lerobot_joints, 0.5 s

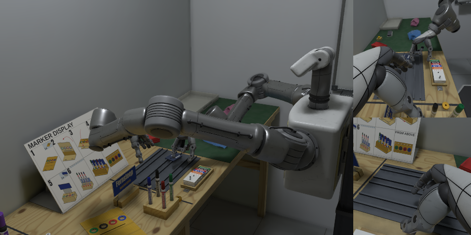R joints 73 52 -87 125 28 -58 121, 604 -13 75, 1 48 -88, 100 -4 -1, 39, tips 12 12 134, 17 89 135, 7 47 80, -11 43 71. L joints 107 61 -132 74 0 70 111, 622 221 209, -47 -17 -87, -35 94 0, 104, tips 9 10 133, 25 -112 135, 7 -113 135, -11 -113 131. Torso joints 635. Base. Camera -184 1319 916, 48 -79 -39, -86 -50 -3
{"right_j1.pos": 72.6, "right_j2.pos": 52.1, "right_j3.pos": -87.1, "right_j4.pos": 124.9, "right_j5.pos": 28.3, "right_j6.pos": -57.7, "right_j7.pos": 121.3, "right_grip.pos": 38, "right_thumb_x.pos": 12.3, "right_thumb_y.pos": 12.3, "right_thumb_z.pos": 134.0, "right_index_x.pos": 16.7, "right_index_y.pos": 88.9, "right_index_z.pos": 135.1, "right_middle_x.pos": 7.0, "right_middle_y.pos": 46.8, "right_middle_z.pos": 80.1, "right_ring_x.pos": -10.6, "right_ring_y.pos": 43.4, "right_ring_z.pos": 71.1, "left_j1.pos": 107.0, "left_j2.pos": 61.1, "left_j3.pos": -132.0, "left_j4.pos": 74.1, "left_j5.pos": 0.1, "left_j6.pos": 70.4, "left_j7.pos": 110.8, "left_grip.pos": 100, "left_thumb_x.pos": 8.8, "left_thumb_y.pos": 10.0, "left_thumb_z.pos": 133.1, "left_index_x.pos": 24.9, "left_index_y.pos": -112.4, "left_index_z.pos": 134.9, "left_middle_x.pos": 6.5, "left_middle_y.pos": -112.6, "left_middle_z.pos": 135.3, "left_ring_x.pos": -11.4, "left_ring_y.pos": -113.2, "left_ring_z.pos": 131.3, "t1.pos": 635.5, "forward.pos": 0.0, "left.pos": 0.0, "turn_left.pos": 0.0}

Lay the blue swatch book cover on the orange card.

{"right_j1.pos": 71.2, "right_j2.pos": 58.9, "right_j3.pos": -87.4, "right_j4.pos": 111.5, "right_j5.pos": 34.2, "right_j6.pos": -37.1, "right_j7.pos": 111.9, "right_grip.pos": 39, "right_thumb_x.pos": 12.2, "right_thumb_y.pos": 12.4, "right_thumb_z.pos": 133.9, "right_index_x.pos": 16.7, "right_index_y.pos": 89.1, "right_index_z.pos": 135.1, "right_middle_x.pos": 7.0, "right_middle_y.pos": 47.7, "right_middle_z.pos": 79.4, "right_ring_x.pos": -10.7, "right_ring_y.pos": 43.3, "right_ring_z.pos": 71.2, "left_j1.pos": 107.4, "left_j2.pos": 61.2, "left_j3.pos": -132.1, "left_j4.pos": 74.0, "left_j5.pos": 0.1, "left_j6.pos": 70.8, "left_j7.pos": 111.1, "left_grip.pos": 100, "left_thumb_x.pos": 8.8, "left_thumb_y.pos": 9.9, "left_thumb_z.pos": 133.1, "left_index_x.pos": 24.9, "left_index_y.pos": -112.5, "left_index_z.pos": 134.8, "left_middle_x.pos": 6.5, "left_middle_y.pos": -112.5, "left_middle_z.pos": 135.3, "left_ring_x.pos": -11.4, "left_ring_y.pos": -113.2, "left_ring_z.pos": 131.3, "t1.pos": 630.5, "forward.pos": 0.1, "left.pos": 0.0, "turn_left.pos": 0.0}
